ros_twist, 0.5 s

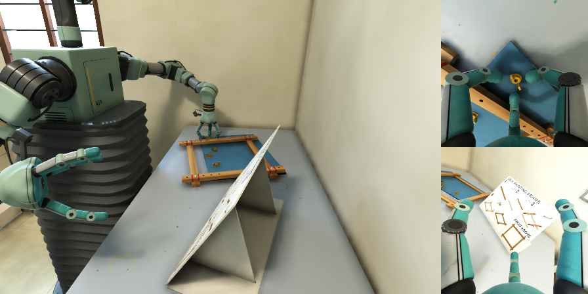R 295 -395 244, 86 50 -7, 50 -86 -4, 142, tips 0 -82 147, 71 41 147, -71 41 147. L 402 402 17, 0 0 -100, -4 100 0, 42, tips 0 29 133, 25 -15 133, -25 -15 132. Base. Camera 583 -795 500, -9 91 -41, 99 11 1

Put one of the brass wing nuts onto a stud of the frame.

right_twist: {linear: {x: 0.000, y: 0.000, z: 0.000}, angular: {x: 0.00, y: 0.00, z: 0.00}}
right_gripper: {position: 0.142}
right_thumb: {thumb_x: 0.000, thumb_y: 0.000, thumb_z: 0.000}
right_index: {index_x: 0.000, index_y: 0.000, index_z: 0.000}
right_middle: {middle_x: 0.000, middle_y: 0.000, middle_z: 0.000}
left_twist: {linear: {x: -0.001, y: 0.000, z: -0.009}, angular: {x: 0.00, y: 0.00, z: 0.00}}
left_gripper: {position: 0.041}
left_thumb: {thumb_x: 0.000, thumb_y: -0.005, thumb_z: -0.001}
left_index: {index_x: -0.003, index_y: 0.002, index_z: -0.001}
left_middle: {middle_x: 0.004, middle_y: 0.003, middle_z: -0.001}
cmd_vel: {linear: {x: 0.000, y: 0.000}, angular: {z: 0.000}}
